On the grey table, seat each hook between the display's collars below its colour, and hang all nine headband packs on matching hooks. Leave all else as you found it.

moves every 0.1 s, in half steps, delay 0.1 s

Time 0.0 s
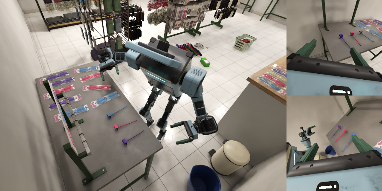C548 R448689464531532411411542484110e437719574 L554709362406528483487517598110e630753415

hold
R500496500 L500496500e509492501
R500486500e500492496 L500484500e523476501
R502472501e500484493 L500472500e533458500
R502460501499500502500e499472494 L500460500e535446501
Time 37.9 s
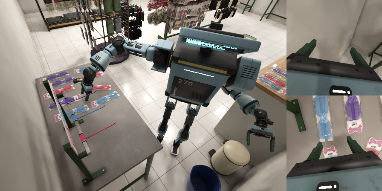C548 R392732452466592479445499583079e462650510 L687718348466528410410519540110e683709471

R483510515
hold
R500500500
hold
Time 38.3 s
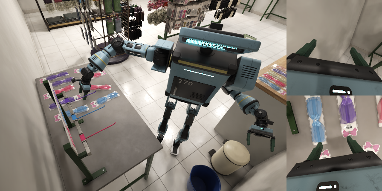C548 R387735456466591477445500583079e462650509 L687717348466528410410519539110e683709471

hold
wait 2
B499497500
B498494500
B498490500
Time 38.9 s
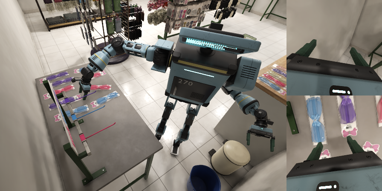C548 R387734456466591478445500583079e461650509 L687718348466528410410519539110e683709472

B497487499
B496485499
B495482500
B494479500
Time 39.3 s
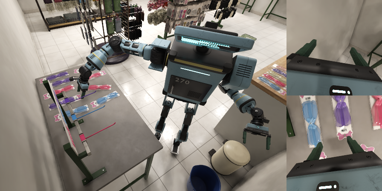C548 R381735460466591478445500583079e457650512 L681717351466528410410519540110e679709474

B493476499
B493474499
B492472499
B492469499
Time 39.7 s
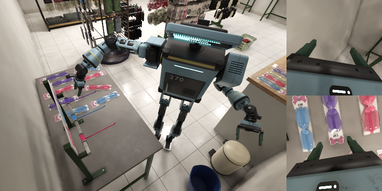C548 R372735467466591478445500583079e448650518 L672717357466528410410519540110e670709480

B491468499
B491466499
B490464499
B490463499
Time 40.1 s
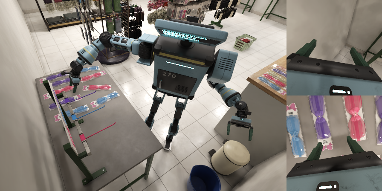C548 R360735476466591478445500584079e437650527 L659717365466528410410519540110e658709488

B490462499
B490461499
B489461499
B489461499
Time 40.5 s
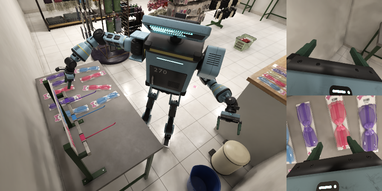C548 R346735486466591478445500584079e423650537 L645717375466528410411519540110e644709497

B489460499
B489461499
B490462499
B490462499
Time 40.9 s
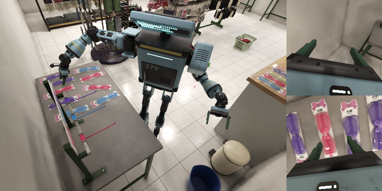C548 R331735497466591478446500584079e408650548 L630717385465528410411520541110e630709507

B490462499
B490463499
B490465499
B491468499
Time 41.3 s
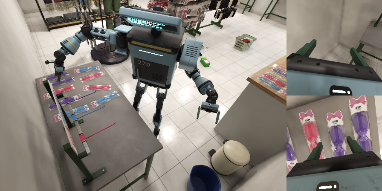C548 R317735507466591478446500584079e395650558 L616717394465528410411520541110e616709517

B492470499
B492471499
B493473499
B493476499
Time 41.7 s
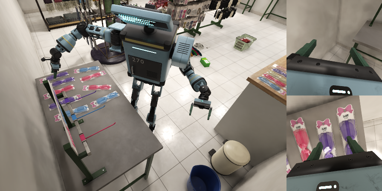C548 R307735515465591478446500584079e383650566 L604717402465528411411519541110e605709525

B494479499
B495481499
B496484500
B497487500
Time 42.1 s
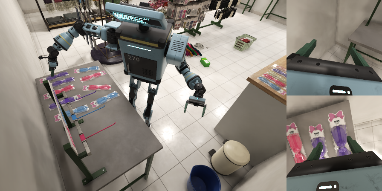C548 R299735522465591478446500584079e375650572 L596717407465528411411519541110e596709530

B497491500
B498494500
B499497500
hold
